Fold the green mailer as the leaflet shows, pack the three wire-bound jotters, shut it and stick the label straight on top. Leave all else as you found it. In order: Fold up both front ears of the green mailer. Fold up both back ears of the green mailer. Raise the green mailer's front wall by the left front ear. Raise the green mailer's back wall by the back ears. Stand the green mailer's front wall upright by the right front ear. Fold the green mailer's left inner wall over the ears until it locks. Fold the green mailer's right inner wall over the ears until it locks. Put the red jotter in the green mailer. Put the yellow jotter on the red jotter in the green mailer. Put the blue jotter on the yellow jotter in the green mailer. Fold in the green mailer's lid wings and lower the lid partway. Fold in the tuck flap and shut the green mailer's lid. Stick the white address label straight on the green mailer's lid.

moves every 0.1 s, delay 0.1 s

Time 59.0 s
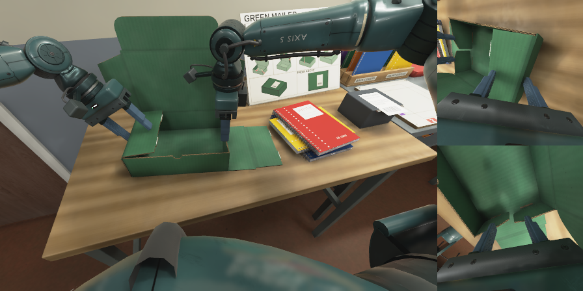C546 R502580346500600501505499600061e573514322 L445581341543590504410543493056e384522274 E486546

L501508501498500517500
L500507501499500517500
L500507501499500517500
L500509501498500516495
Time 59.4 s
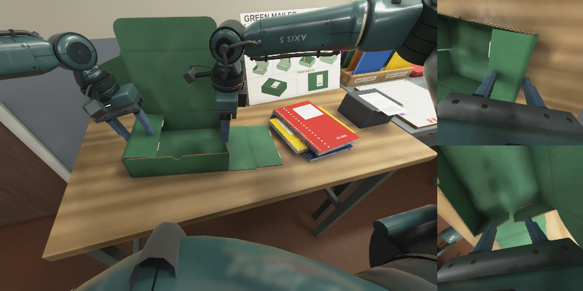C546 R502581346499600501505499600061e572514322 L445583341520598502402520492055e391516280 E486546

L499516501498500516500
L497523501498500515483
L496531501499500510500e514504511
L496534500499500504490e506509507
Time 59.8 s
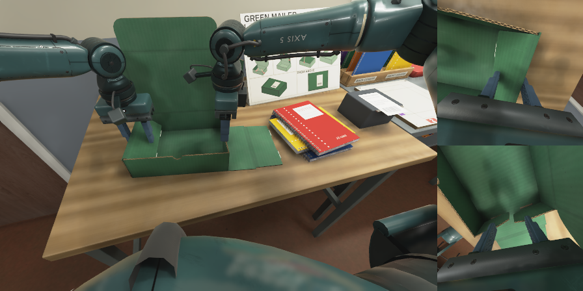C546 R502580346499600501505499600061e572514322 L444590341499600501400499491039e399514285 E486546

L494527500499501500481
L493516499499501499466
L492509500
L492509500
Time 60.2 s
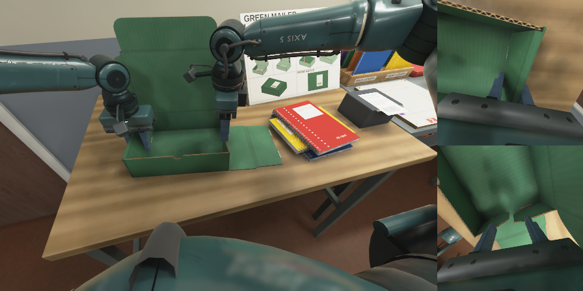C546 R502580346499600501505499600061e572514323 L442595341501600501400501492024e397516285 E486546

L492509500
hold
hold
hold
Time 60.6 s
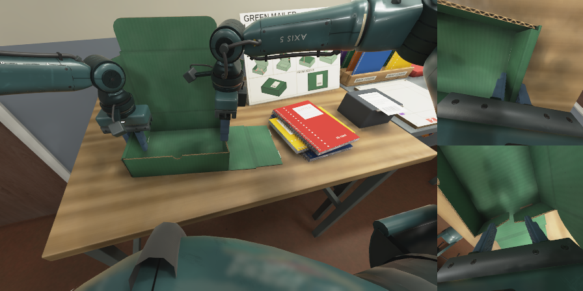C546 R502580346499600501505499600061e572514323 L440595341501600501400501492010e396517284 E486546

hold
hold
R500510501 L498509500
R499510501 L497509500499500501509
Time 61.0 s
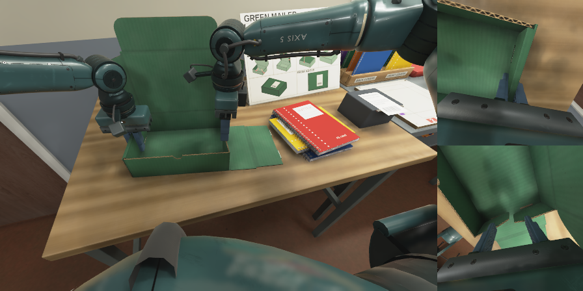C546 R502580346499600501505499600061e572514323 L440595340499600500400499492009e397516284 E486546

L497508500
R499510501 L499501501500500500500
L501484501
R500508501499499500504 L501470501
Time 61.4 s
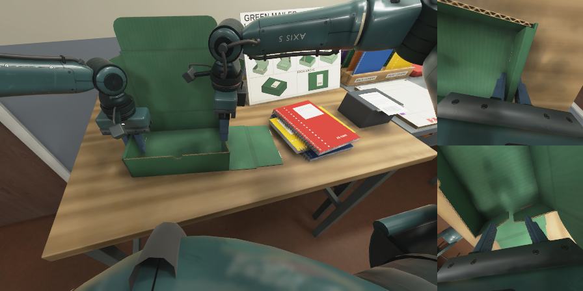C546 R502580346499600501505499600061e572514322 L440594340499600500400499491018e397516284 E486546

R499498502499494500500 L500460501e500480492
R499488503500489500500 L500458501500500500482e502478492
R502484504500484500496 L498473501500500504500e505485497
R507485502500482500489 L497492499499500507500e508493503
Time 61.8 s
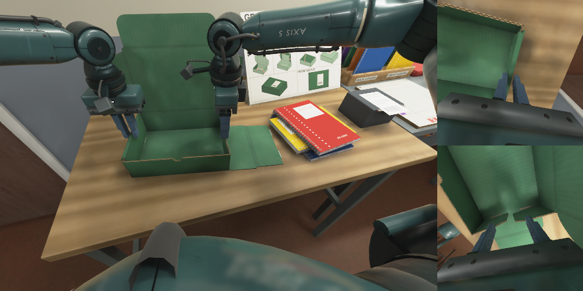C546 R502576346500600500492500600062e572513322 L440579340497600500400497491004e398508281 E486546

R513492502500482501500 L497507500e507499505
R515497502501482501493 L498513500e503503504
R516499502501481501500 L499517500500500501500e500507503
R516501503500481501493 L499522500
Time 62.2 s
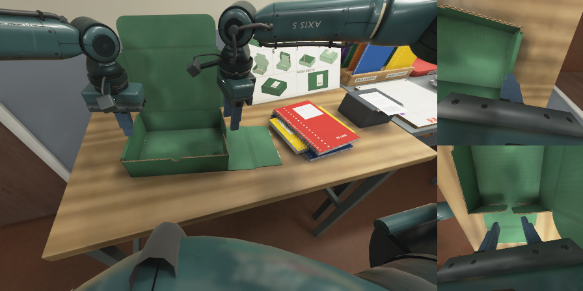C546 R507574347498600501465498594047e578514320 L439580340492600500401492491000e399508282 E486546

R516502503500481500500 L499523500
R516501503500481500493 L498522500499500499500
R515501503500482500500 L497517500499500496500
R516501504500482501494 L498512500499500493500
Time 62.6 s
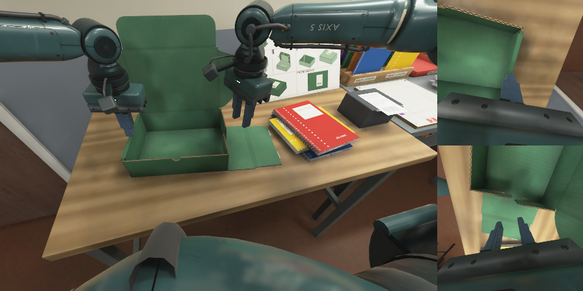C546 R514574348497600501441498581032e584516318 L439580340494600501401494491000e398509282 E486546

R515501503500481501500 L498511500
R516502503500481500494
R518505503500481499500e512502494
R519507503500481499494
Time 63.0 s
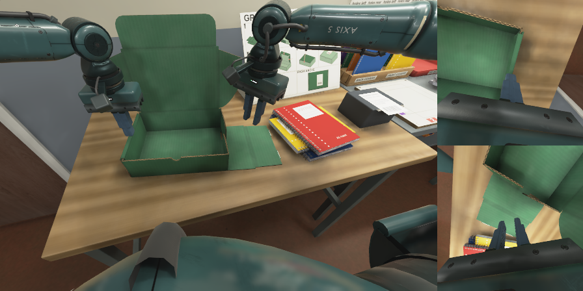C546 R522575348497600500422497562020e590518316 L439580340498600500400498491000e396509281 E486546

R519509502500481499500
R519511503500482499495
R519511503501482499500
R520511503501481499500
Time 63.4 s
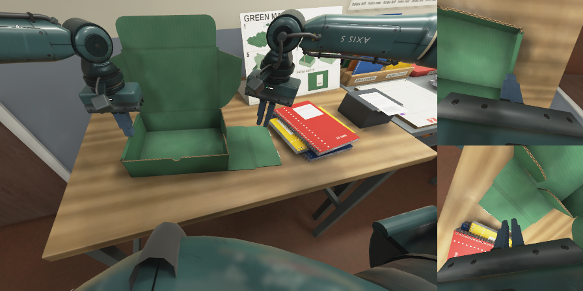C546 R530579349498600500408498539008e596521313 L439580340498600500400498491000e396510281 E486546

R520511502500481499500
R519512503500481499493
R517516503500481499500
R516522503500481499500
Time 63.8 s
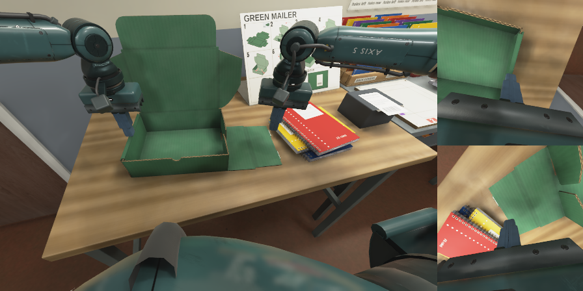C546 R538584350499600500401499512000e601525310 L439580340498600500400498491000e396510281 E486546

R513526502500483499500
R510527501500485499500
R505517501500491500500
hold
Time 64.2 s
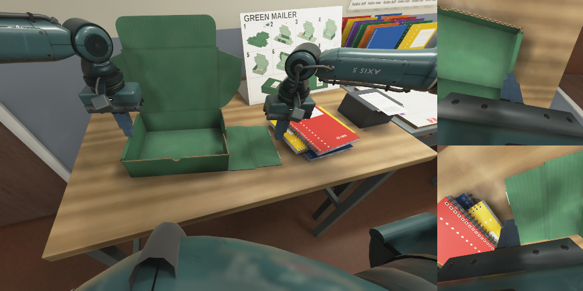C546 R542593350500600500400500492000e603529308 L439580340498600500400498491000e396510281 E486546

hold
R502508501
R505515501e501501499
R504515500500500500500
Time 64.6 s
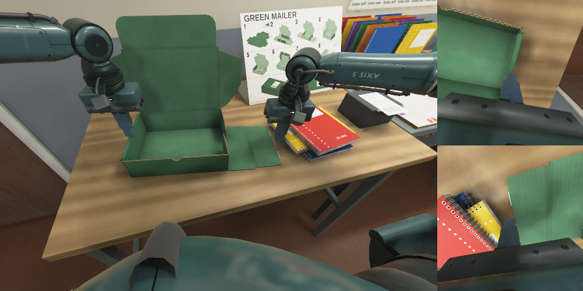C546 R543596350499600500400499492000e604529308 L439580340498600500400498491000e396510281 E486546

R499508501
R493504500
R489504499
R489503499
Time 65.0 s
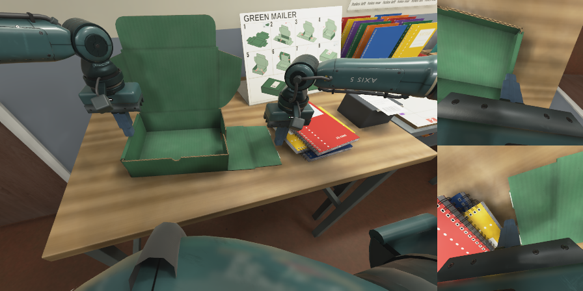C546 R542597350500600500400500491000e602529309 L439580340498600500400498491000e396510281 E486546

R492502500
R493497500499500506500
R493492500499500511500
R494489500498500516500
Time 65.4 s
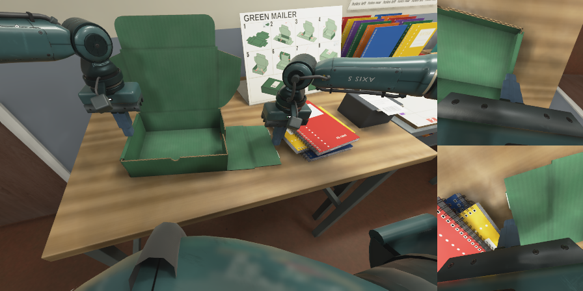C546 R541596350494600500401494492000e604529307 L439580340498600500400498491000e396509281 E486546

R493489500498500519500
R493490500498500521500
R493491500498500521500
R493494500498500520500
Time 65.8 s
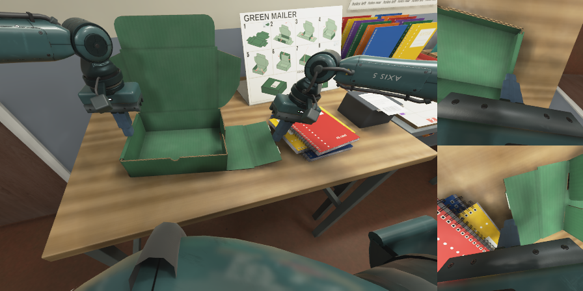C546 R540592350468595497406468492000e611533300 L439580340498600500400498491000e396509281 E486546

R493496500498500520500 L500511500499500499500
R492498500498500521500
R490500500498500519500
R484500499499500514500
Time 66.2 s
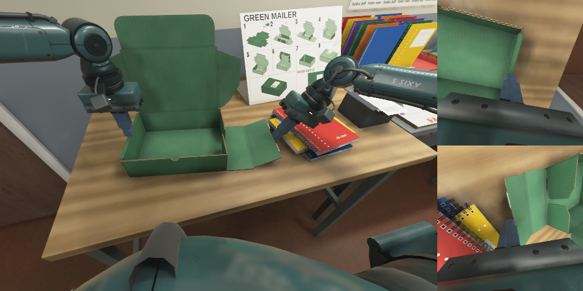C546 R538591350444582495418443493000e615536295 L439580340498600500400498491000e396510281 E486546

R478500499
R475498498500500503500
R476497498500500502523
R480493498499500502500e494496508 Le500504502
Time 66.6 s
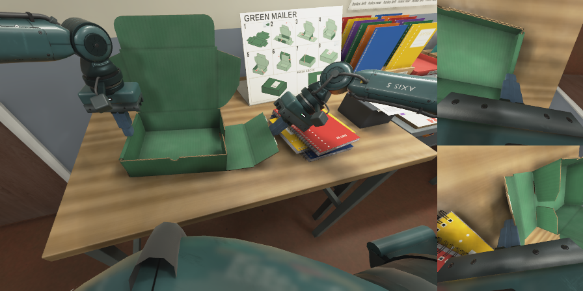C546 R530590349438578495422438493000e614537297 L439580340498600500400498491000e396510281 E486546

R484490499499500503540e496495505
R484487499499499504538
R485488499499499504540
R478487498500500503540
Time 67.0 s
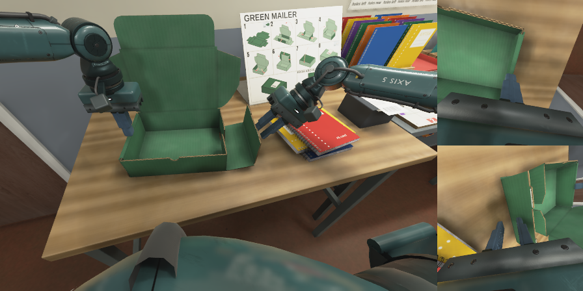C546 R524585348435576494425435493037e612535299 L439580340498600500400498491000e396510281 E486546

R471486497500500503533
R478491498
R490497499
hold
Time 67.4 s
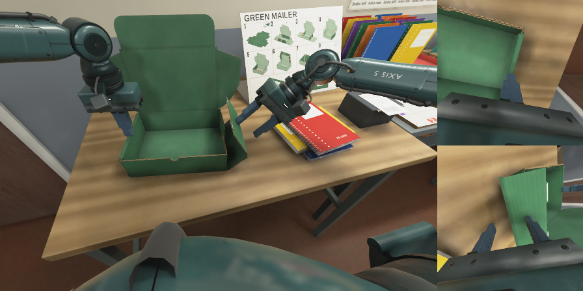C546 R516581348433574495426433493069e610535302 L439580340498600500400498491000e396510281 E486546

hold
hold
R484508498499500500492
R469512496499501500486
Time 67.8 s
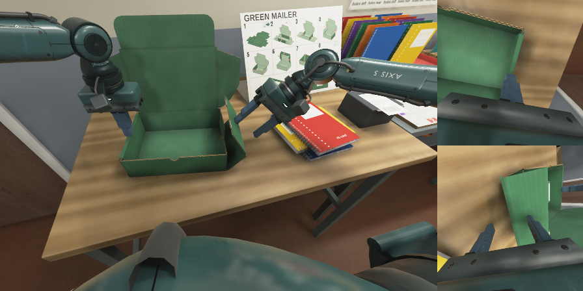C546 R514581348432573495427432494067e609535303 L439580340498600500400498491000e396510281 E486546

R463504496500500496500e476492523
R465491497501500490500e470479525
R470489498501500484500
R477496499501500481500
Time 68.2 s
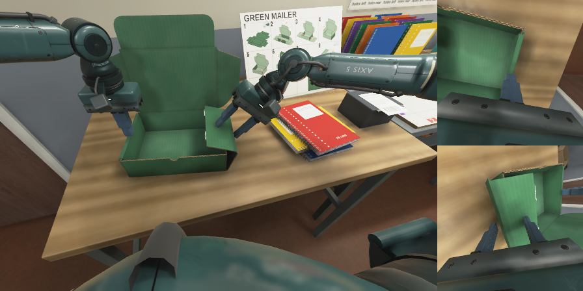C546 R500579346442581496419442494055e597528313 L439580340498600500400498491000e396509281 E486546

R485501500501500481500
R490503500502500481500
R494505500502500482500
R497507501501500483500
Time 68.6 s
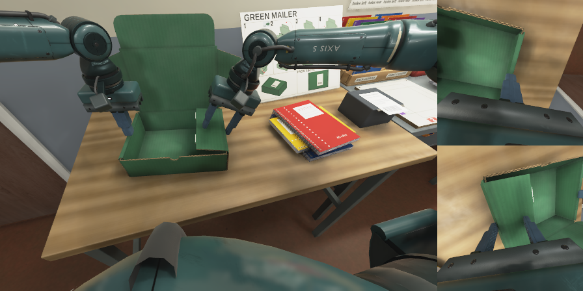C546 R496580346466594498406466493055e583519320 L439580340498600500400498491000e396509281 E486546

R499507501501500484500
R499509501501500484495
R500515501501499483500
R501523501501500485485
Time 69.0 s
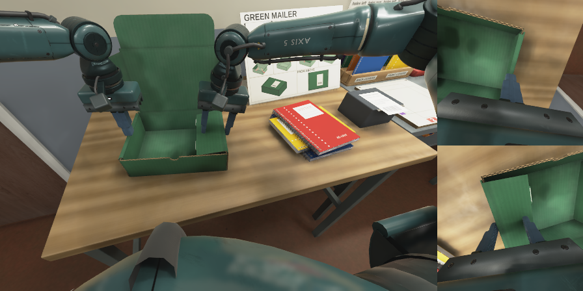C546 R496582346489599500401489492051e571515323 L439580340498600500400498491000e396509281 E486546

R502532501500500490500
R503536500500500496475e491510505
R504530500
R504519500499500502467
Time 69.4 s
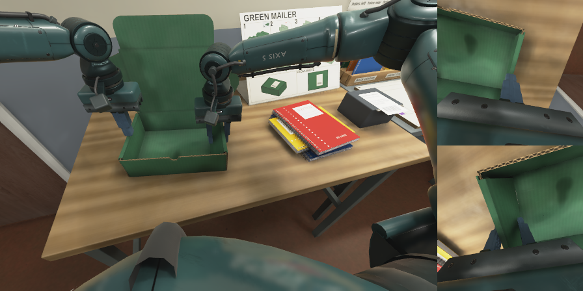C546 R498592346501600501400501492028e566517325 L438580340498600500400498491000e396510281 E486546

R505514500499500501500
R507514500
hold
hold
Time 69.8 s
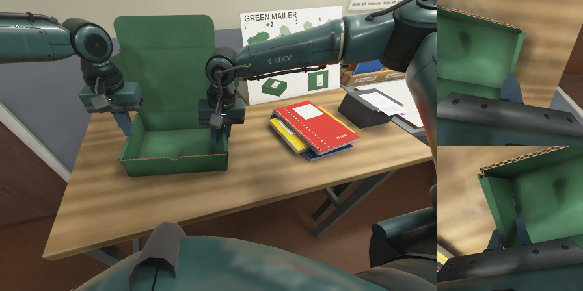C546 R499592347498600501400498492023e569517324 L439580341498600501400499491000e397510281 E486546

hold
hold
hold
hold
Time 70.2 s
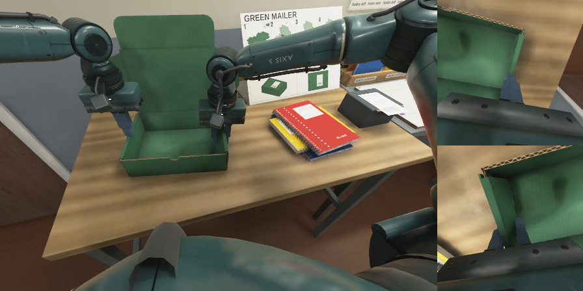C546 R499592347498600501400498492022e569517324 L439580341498600501400498491000e396510281 E486546

hold
R505510500
R505507500
R505503500
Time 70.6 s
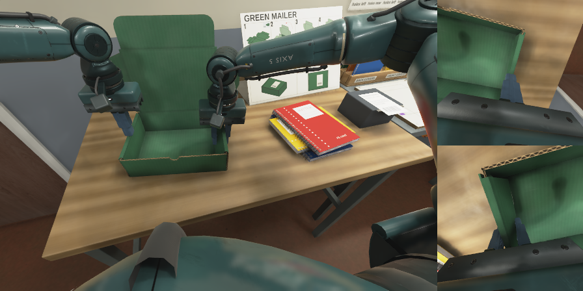C546 R499592346497600501400497492022e569517324 L439580340498600500400498491000e396509281 E486546

R505500500
R504500500
hold
hold
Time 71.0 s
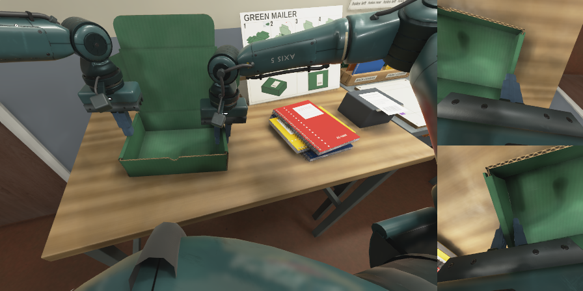C546 R501591346499600501400499492010e570517324 L439580340498600500400498491000e396509281 E486546

hold
R498501500
hold
hold
R498501500499500501510
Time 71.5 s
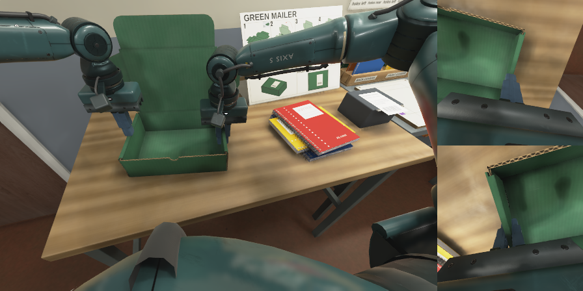C546 R501591346501600501400501492009e569517324 L439580340498600500400498491000e396509281 E486546

R498501500499500501509
hold
hold
R499494501
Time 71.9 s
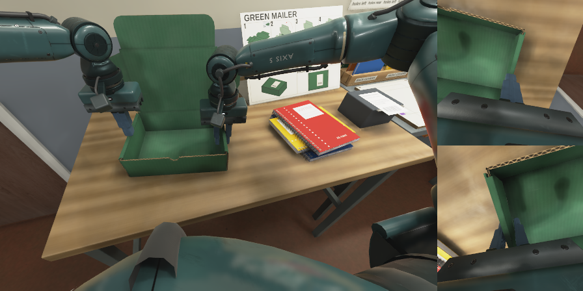C546 R500591346500600500400500492018e569517324 L439580340499600500400499491000e396509281 E486546

R500483501
R500472502500499500500
R501465502
R501471502500499498482
